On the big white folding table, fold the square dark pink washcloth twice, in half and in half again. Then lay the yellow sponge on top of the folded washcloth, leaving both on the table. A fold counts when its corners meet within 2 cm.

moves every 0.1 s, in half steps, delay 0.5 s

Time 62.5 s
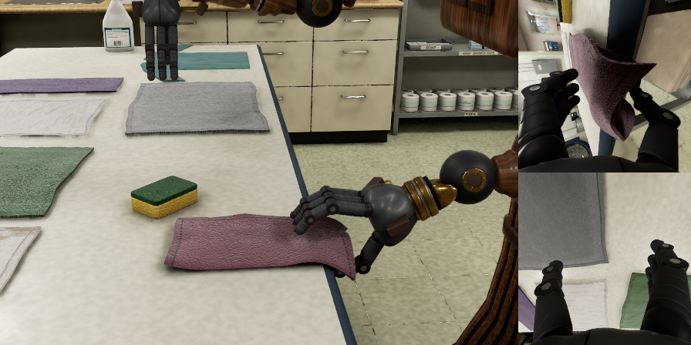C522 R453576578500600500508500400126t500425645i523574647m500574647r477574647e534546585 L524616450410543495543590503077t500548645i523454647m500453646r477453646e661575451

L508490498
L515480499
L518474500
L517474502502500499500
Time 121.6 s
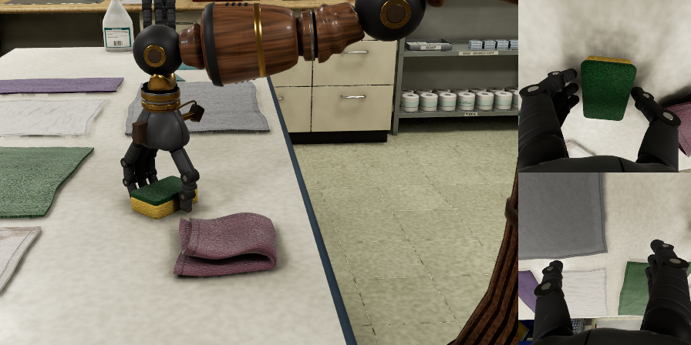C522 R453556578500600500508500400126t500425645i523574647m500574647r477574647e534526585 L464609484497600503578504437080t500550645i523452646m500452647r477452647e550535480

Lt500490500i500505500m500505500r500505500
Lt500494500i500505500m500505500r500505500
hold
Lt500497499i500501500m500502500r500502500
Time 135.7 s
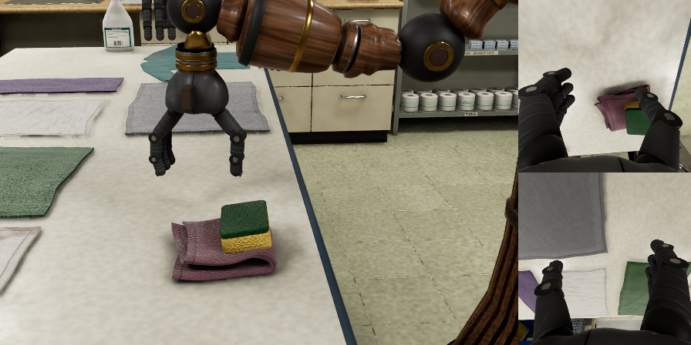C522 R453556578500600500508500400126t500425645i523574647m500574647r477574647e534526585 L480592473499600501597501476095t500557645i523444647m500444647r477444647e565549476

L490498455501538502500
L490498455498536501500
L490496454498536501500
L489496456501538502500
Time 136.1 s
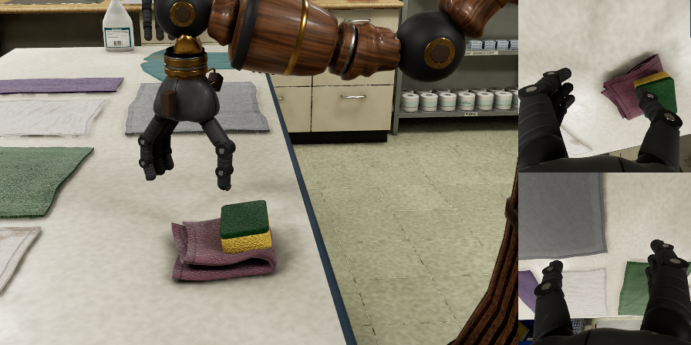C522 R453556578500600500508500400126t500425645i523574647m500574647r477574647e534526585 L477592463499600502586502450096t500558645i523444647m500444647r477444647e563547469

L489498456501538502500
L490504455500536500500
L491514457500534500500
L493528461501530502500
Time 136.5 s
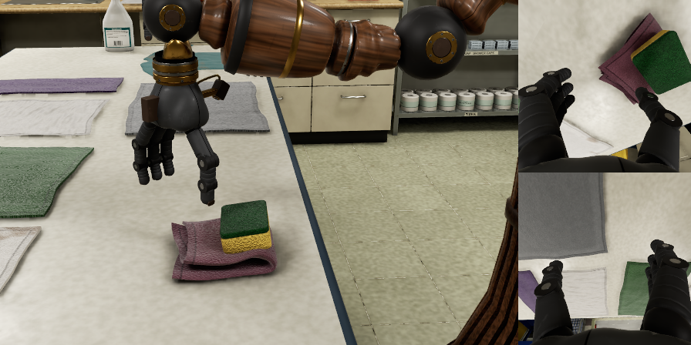C522 R453556578500600500508500400126t500425645i523574647m500574647r477574647e534526585 L475591453499600502569503427096t500558645i523444647m500444647r477444647e560544462

L498544474499518503500
L501552488
L504552498500502500500
L504542503
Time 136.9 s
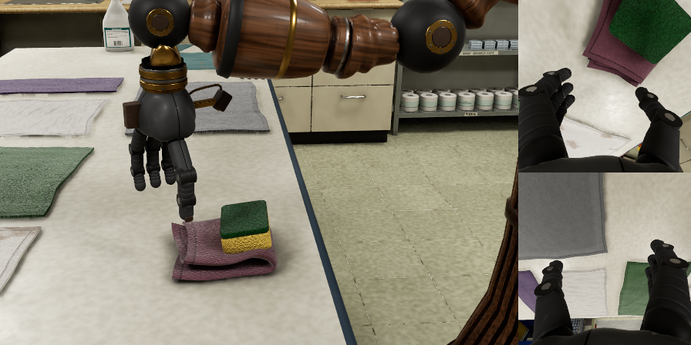C522 R453556578500600500508500400126t500425645i523574647m500574647r477574647e534526585 L473592443499600503546503411096t500558645i523444647m500444647r477444647e558540455

L502528508
L499516512
L499510512
L501508511
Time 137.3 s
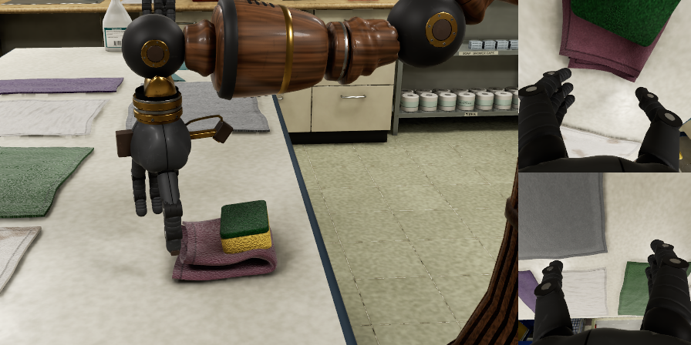C522 R453556578500600500508500400126t500425645i523574647m500574647r477574647e534526585 L472601437499600503532504405096t500558645i523444647m500444647r477444647e557538453

L500506509
L499506507
hold
hold
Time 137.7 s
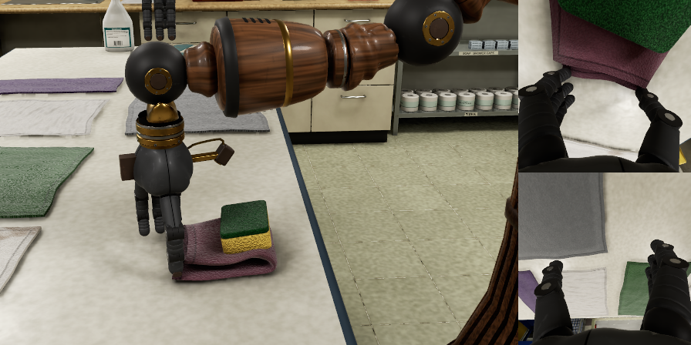C522 R453556578500600500508500400126t500425645i523574647m500574647r477574647e534526585 L472608439499600504531504405096t500558645i523444647m500444647r477444647e556538454

hold
L502502504500502500500t500503500i500496500m500496500r500496500
L501502506500504500500
Lt500503499i500495499
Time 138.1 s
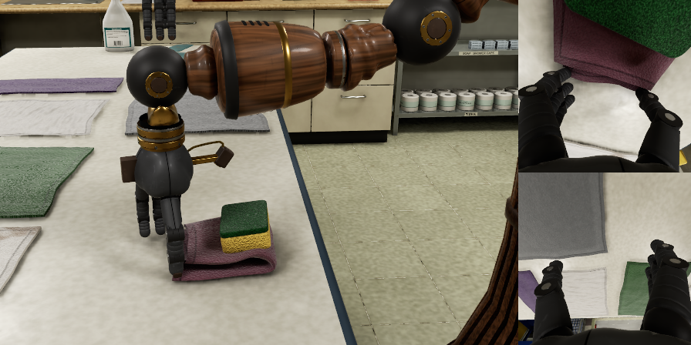C522 R453556578500600500508500400126t500425645i523574647m500574647r477574647e534526585 L472609440499600503532504405096t500558645i523444647m500444647r477444647e556538455

Lt500502500i500496499
Lt500502500i500496499
Lt500502500
hold
hold
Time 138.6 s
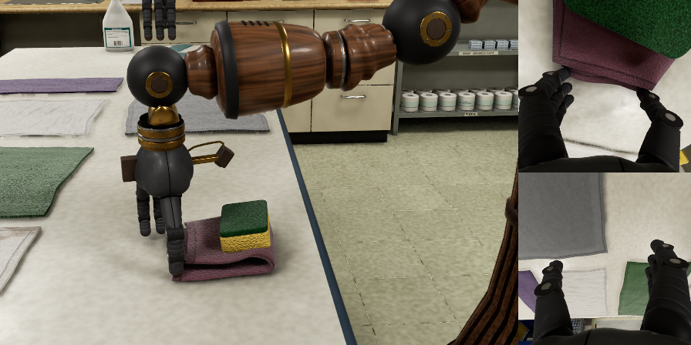C522 R453556578500600500508500400126t500425645i523574647m500574647r477574647e534526585 L472609441499600503530503405101t500560645i523442647m500442647r477442647e556538456

L500496500t500501500
L500490500i500501500
L497480499
L497468499t500499500i500502500
L496454497
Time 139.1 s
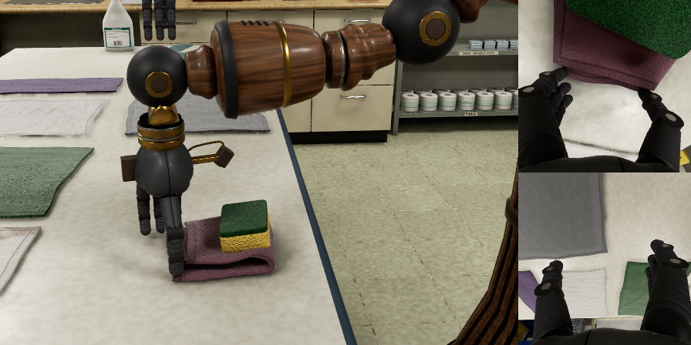C522 R453556578500600500508500400126t500425645i523574647m500574647r477574647e534526585 L472609441499600503530503405104t500562645i523439646m500441647r477441647e556538456

L499444489
L503436471
L507434456
L508436451
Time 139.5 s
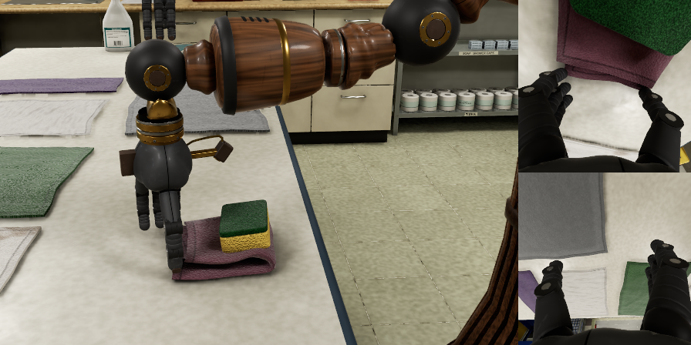C522 R453556578500600500508500400126t500425645i523574647m500574647r477574647e534526585 L471606441499600503530503405104t500563645i523439646m500441647r477441647e556539456

L509442452
L507458465
L503472480
L502486490
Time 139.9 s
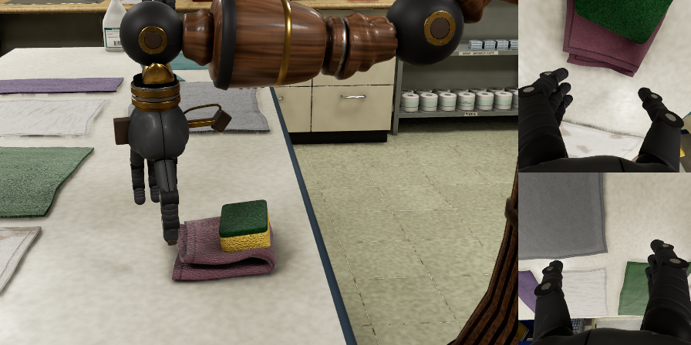C522 R453556578500600500508500400126t500425645i523574647m500574647r477574647e534526585 L472592436499600503530503405104t500562645i523440646m500441647r477441647e556538451

L501496497
hold
hold
L494512510499504503500
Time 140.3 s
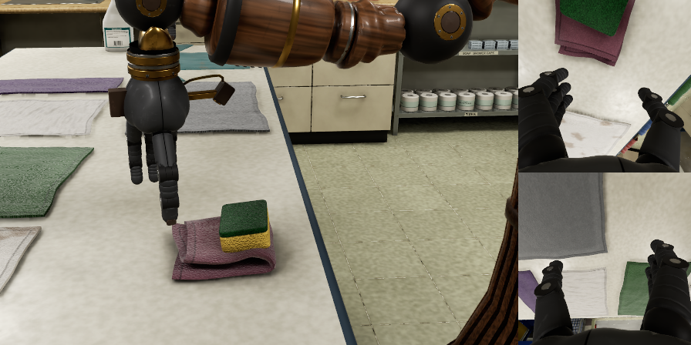C522 R453556578500600500508500400126t500425645i523574647m500574647r477574647e534526585 L473583428499600503530504405104t500562645i523440646m500441647r477441647e557536446

L486526521497508506500
L478544532495514512500
L470556538495518516500
L467564544493520517500
L470564538493518517500
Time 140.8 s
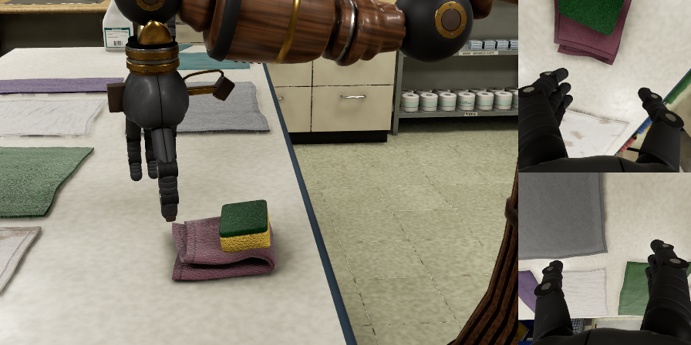C522 R453556578500600500508500400126t500425645i523574647m500574647r477574647e534526585 L473582428499600503530504405104t500562645i523440646m500441647r477441647e556535445

L481556528497512511500
L492546515498506505500
L498540505
L502534504
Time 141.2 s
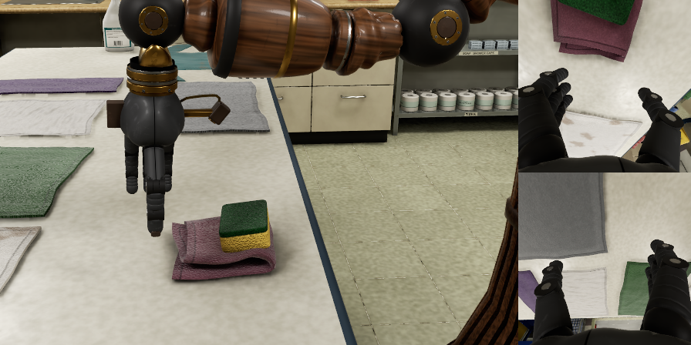C522 R453556578500600500508500400126t500425645i523574647m500574647r477574647e534526585 L468591434491600501520503402104t500562645i523440646m500441647r477441647e557538451

L506522503501500502500
L511512503
L515504503
L517500502
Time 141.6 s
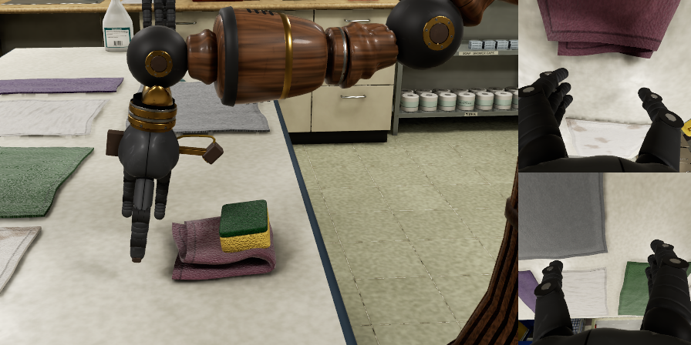C522 R453556578500600500508500400126t500425645i523574647m500574647r477574647e534526585 L463604440483599499510501401104t500562645i523440646m500441647r477441647e557540456

L515498503
L515500503
L513500503
L512500501
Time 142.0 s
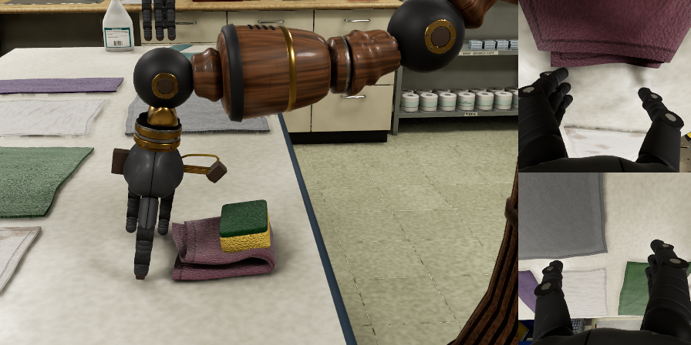C522 R453556578500600500508500400126t500425645i523574647m500574647r477574647e534526585 L464609441482598499510501401104t500562645i523440646m500441647r477441647e558541456

hold
L503498501
hold
hold
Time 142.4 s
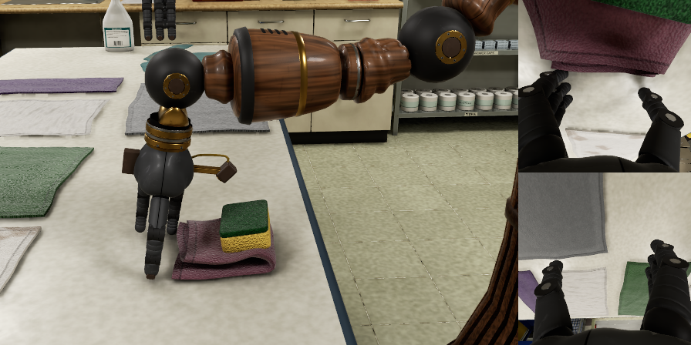C522 R453556578500600500508500400126t500425645i523574647m500574647r477574647e534526585 L467609441482598499510501401104t500562645i523440646m500441647r477441647e562545457

L494500501
L488498499
L483494498
L481488498
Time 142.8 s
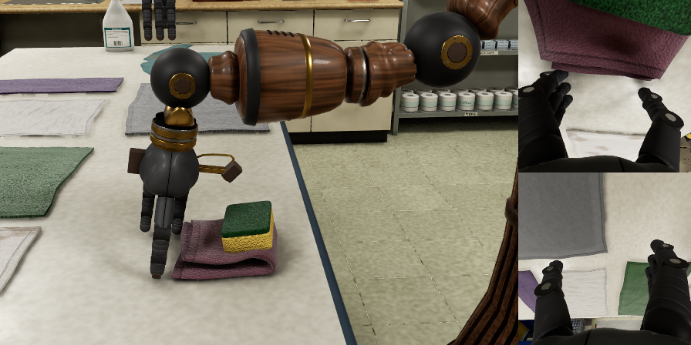C522 R453556578500600500508500400126t500425645i523574647m500574647r477574647e534526585 L469609442482598499510501401104t500562645i523440646m500441647r477441647e563546456

L485468497
L488446490
L492430475
L493420461
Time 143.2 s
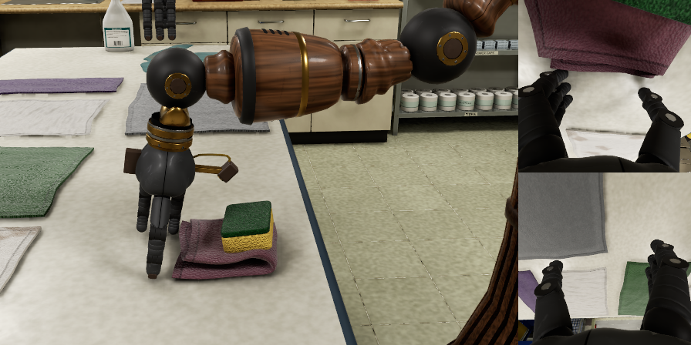C522 R453556578500600500508500400126t500425645i523574647m500574647r477574647e534526585 L467609441482598499510501401104t500562645i523440646m500441647r477441647e562545457

L497418450
L499424446
L500442457
L500462473
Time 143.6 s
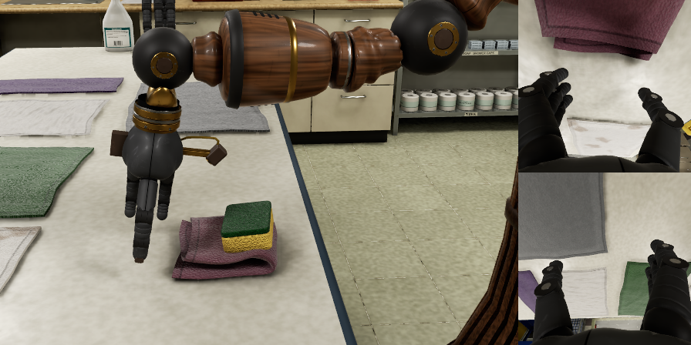C522 R453556578500600500508500400126t500425645i523574647m500574647r477574647e534526585 L464601440482598499510501401104t500562645i523440646m500441647r477441647e559542456

L501480488
hold
hold
hold
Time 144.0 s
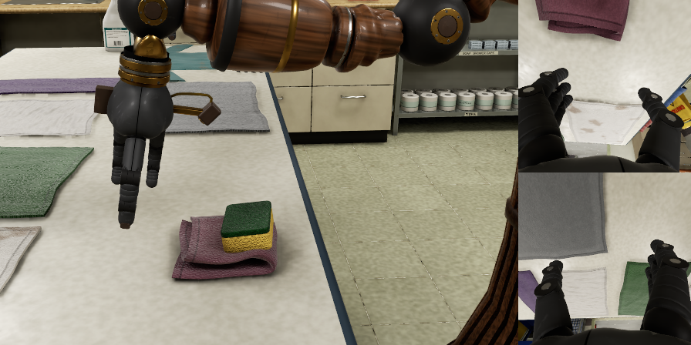C522 R453556578500600500508500400126t500425645i523574647m500574647r477574647e534526585 L463584429482598499510501401104t500562645i523440646m500441647r477441647e557537449

L505502502500494500500t500496500i500506500m500503499r500503499
L512502505502486499500t500495500m500504499
L518502509501478497500i500506501m500504500r500504500
L524502512503472496500t500496500i500504500m500505500r500505500
L528506515503468496500
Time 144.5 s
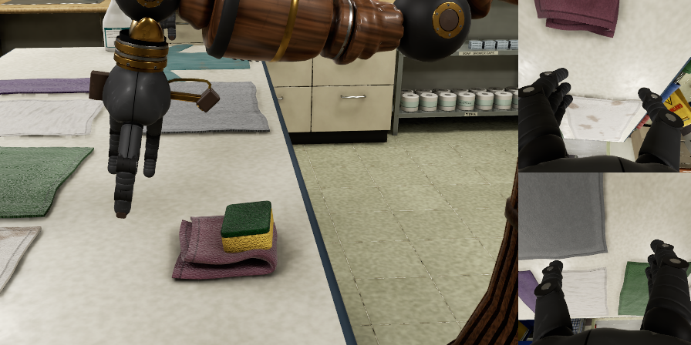C522 R453556578500600500508500400126t500425645i523574647m500574647r477574647e534526585 L463580427482598499510501401104t500562645i523440646m500441647r477441647e556535446

L530506514504466498500t500497500i500502500
L532506515504466498500t500497500
L532506515504466495500t500497501i500503501m500503501r500503501
L531506516504464495500t500498500i500500501m500501500r500501500
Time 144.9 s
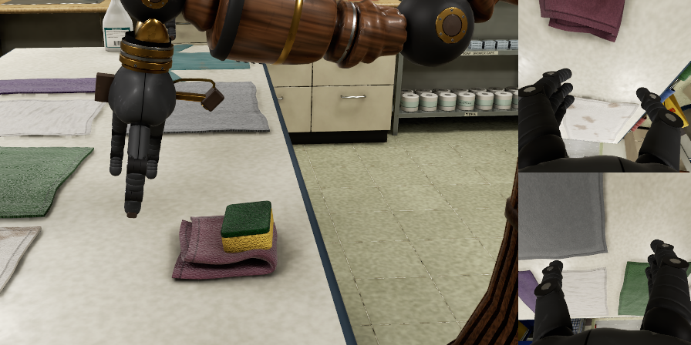C522 R453556578500600500508500400126t500425645i523574647m500574647r477574647e534526585 L465581428483599498520501402096t500558645i523445646m500444646r477444646e558537447

L530504514504464495500
L530504514503466496500i500499500m500499500r500499500
L530506514503466496500r500499500
L530506514504466495500
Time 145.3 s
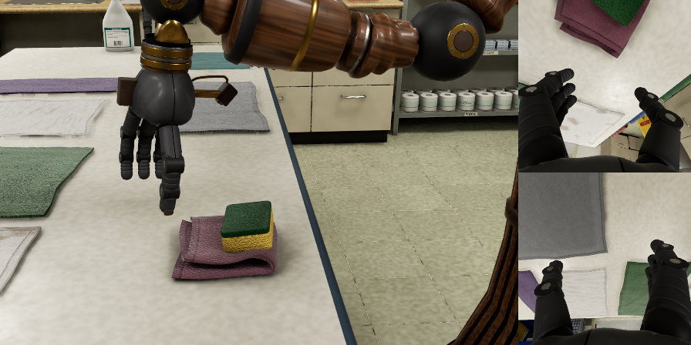C522 R453556578500600500508500400126t500425645i523574647m500574647r477574647e534526585 L472582431486599497544503410090t500556645i523448646m500448646r477448646e563543448

L531506516504464495500
L530506514503464496500
L530506514503466496500
L530504514504466495500
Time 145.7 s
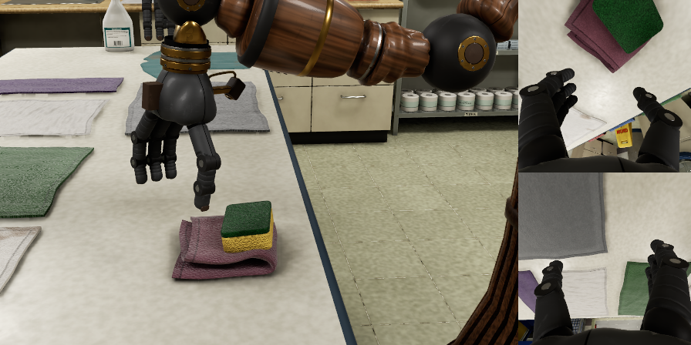C522 R453556578500600500508500400126t500425645i523574647m500574647r477574647e534526585 L478584434490599496566504425087t500554645i523448647m500449647r477449647e567546449

L532504515504466495500
L531506513503464496500
L530508514503464496500
L530512514505466497500
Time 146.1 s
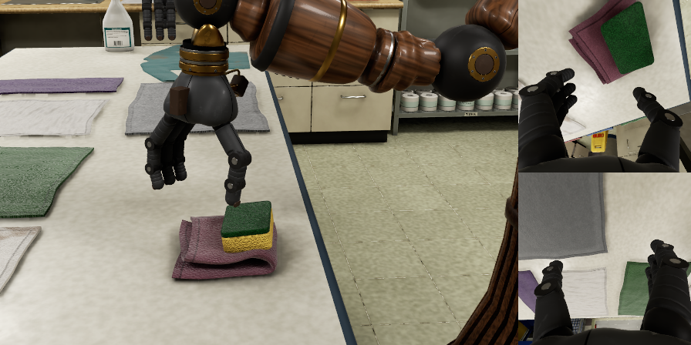C522 R453556578500600500508500400126t500425645i523574647m500574647r477574647e534526585 L486585437494600496586503449088t500554645i523448647m500448647r477448647e572551451

L530520514505470497500
L523530510503478496500
L515538508501486497500
L507542505500492500500
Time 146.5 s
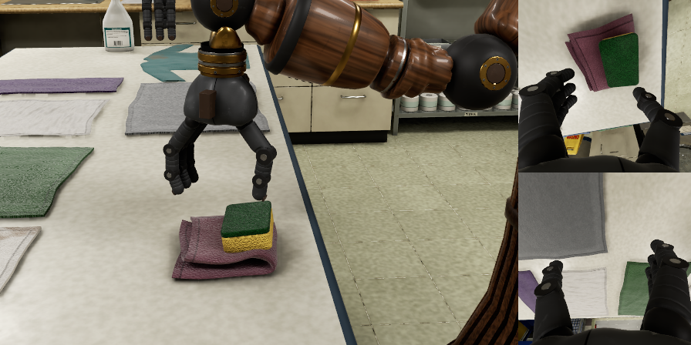C522 R453556578500600500508500400126t500425645i523574647m500574647r477574647e534526585 L492587440497600498595502470088t500554645i523448647m500448647r477448647e575553451

L504542503
L504536503
L503530501
L503516501
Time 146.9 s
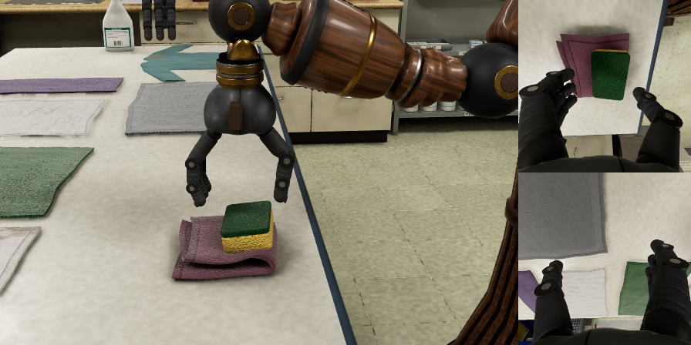C522 R453556578500600500508500400126t500425645i523574647m500574647r477574647e534526585 L498591443499600500600501492088t500554645i523448647m500448647r477448647e580556452

hold
L500500500
hold
Lt500495500i500503500m500504500r500504500
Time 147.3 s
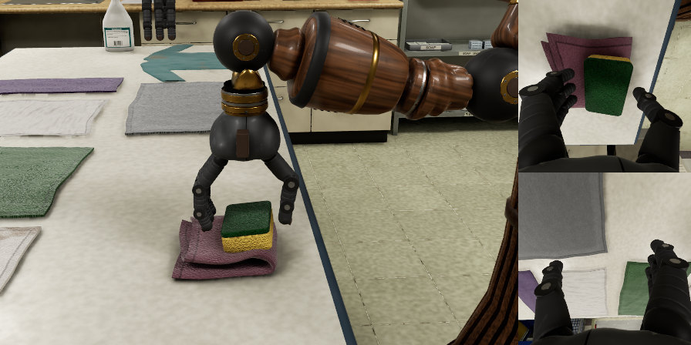C522 R453556578500600500508500400126t500425645i523574647m500574647r477574647e534526585 L499600444500600500600500496088t500554645i523448647m500448647r477448647e583557454

Lt500488500i500511500m500512500r500511500
Lt500488500r500512500
Li500511500m500512500r500512500
Lt500494500i500512500m500512500r500512500
Lt500496500i500511500m500510500r500510500
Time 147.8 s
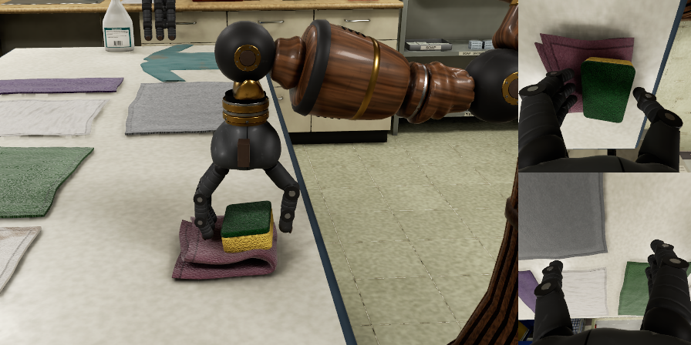C522 R453556578500600500508500400126t500425645i523574647m500574647r477574647e534526585 L499602444500600500600500496088t500554645i523448647m500448647r477448647e583558454

Lt500494500i500505500m500505500r500505500
Lt500493500m500501499r500501499
Lt500496499i500502499m500502499r500502499
Lt500493499i500505499m500505499r500505499
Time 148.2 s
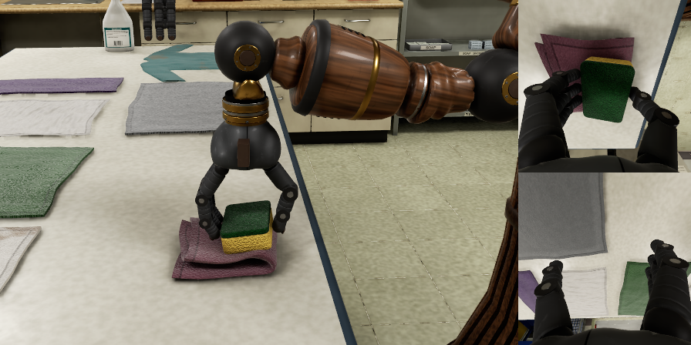C522 R453556578500600500508500400126t500425645i523574647m500574647r477574647e534526585 L499602444500600500600500496067t500543645i523458647m500459647r477459647e583558454

hold
hold
Lt500494500i500504500m500504500r500504500
Lt500493500m500504500r500504500
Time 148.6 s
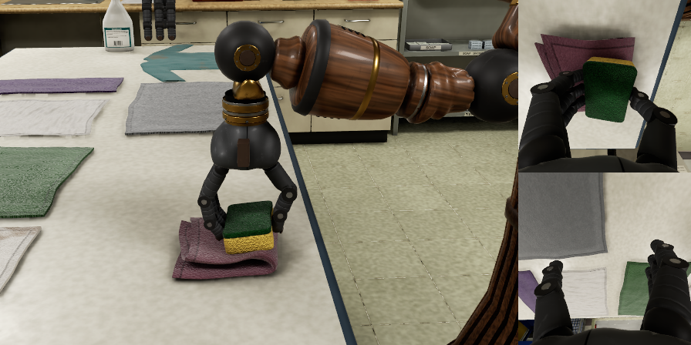C522 R453556578500600500508500400126t500425645i523574647m500574647r477574647e534526585 L499602444500600500600500496057t500540645i523465647m500466647r477466647e583558454

Li500504500
L500496500i500504499m500504499r500504499
L500486500t500493499i500505499m500505499r500504499
L500474500
L496466505r500504500
L488466508500498500500
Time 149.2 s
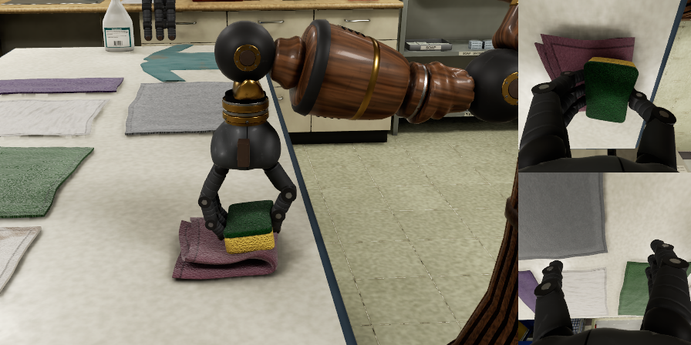C522 R453556578500600500508500400126t500425645i523574647m500574647r477574647e534526585 L499602444500600500600500496051t500537645i523469647m500469647r477469647e583558454

L475480517500494500500
L467494524502490499500i500504500m500504500
L469502523502492499500r500504499
L477504516500494500500
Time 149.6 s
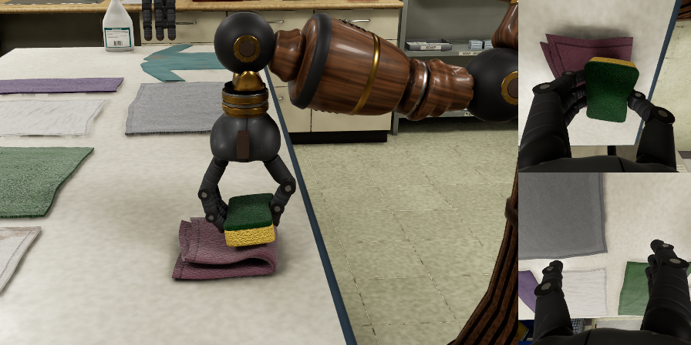C522 R453556578500600500508500400126t500425645i523574647m500574647r477574647e534526585 L499599444500600500600500496049t500537645i523470646m500470646r477470646e583557454

L487502509t500493499i500504499
Lm500504499
hold
L502498499
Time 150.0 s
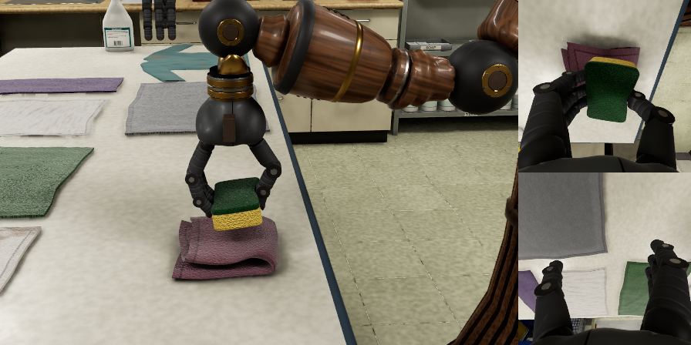C522 R453556578500600500508500400126t500425645i523574647m500574647r477574647e534526585 L493595448500600501600500501048t500536645i523470647m500471646r477471647e577555457

hold
hold
L495508498
L488518495
